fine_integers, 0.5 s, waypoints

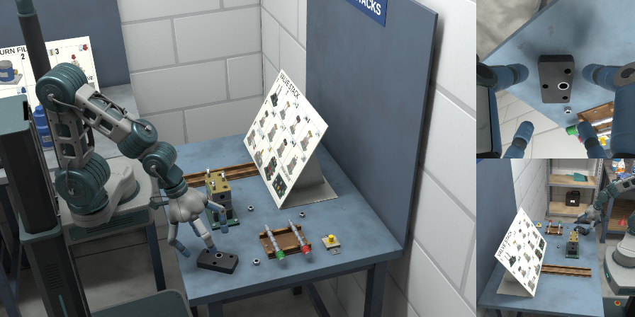R 251 -330 81, 30 -22 -93, 95 13 28, 96, tips 0 -57 157, 57 0 157, 0 57 157, -57 0 157. Base. Camera 3 -1466 1080, 25 80 -54, 94 -33 -5
25081,-33042,8124,18546,20515,586,9551,0,-5730,15745,5688,0,15748,0,5721,15745,-5688,0,15735,0,0,0

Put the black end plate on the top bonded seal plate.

27459,-34699,3055,20968,23186,52,9566,0,-5747,15747,5726,0,15750,0,5753,15747,-5724,0,15736,5,0,1
